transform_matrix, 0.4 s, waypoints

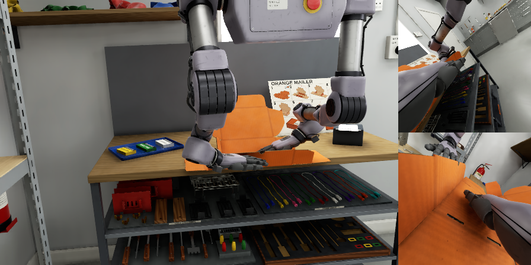R 282 -95 766, -5 23 -97, 7 97 23, 29, tips 56 104 74, 30 143 98, 5 154 101, -20 145 97, -44 122 86. L 106 79 787, 15 -34 -93, -35 86 -37, 29, tips 56 -104 74, 30 -143 97, 5 -154 102, -20 -144 97, -44 -123 85. Base. Camera -894 311 1214, 97 -8 -23, -10 -99 -4
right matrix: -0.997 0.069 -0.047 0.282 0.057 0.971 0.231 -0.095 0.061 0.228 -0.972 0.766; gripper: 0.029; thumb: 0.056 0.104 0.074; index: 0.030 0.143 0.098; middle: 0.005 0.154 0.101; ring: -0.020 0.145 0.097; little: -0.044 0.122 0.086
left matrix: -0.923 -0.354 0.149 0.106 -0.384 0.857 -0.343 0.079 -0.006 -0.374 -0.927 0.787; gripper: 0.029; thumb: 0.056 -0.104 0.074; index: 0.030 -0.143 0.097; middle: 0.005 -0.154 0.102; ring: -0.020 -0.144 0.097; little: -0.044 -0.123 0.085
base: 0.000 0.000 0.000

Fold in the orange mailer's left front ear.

right matrix: -0.994 0.075 -0.078 0.275 0.063 0.987 0.146 -0.102 0.088 0.140 -0.986 0.754; gripper: 0.015; thumb: 0.054 0.105 0.074; index: 0.030 0.143 0.097; middle: 0.005 0.127 0.123; ring: -0.018 0.132 0.109; little: -0.044 0.121 0.086
left matrix: -0.924 -0.355 0.145 0.092 -0.383 0.857 -0.344 0.079 -0.002 -0.374 -0.928 0.773; gripper: 0.030; thumb: 0.055 -0.104 0.074; index: 0.031 -0.143 0.097; middle: 0.005 -0.153 0.102; ring: -0.020 -0.144 0.098; little: -0.045 -0.122 0.086
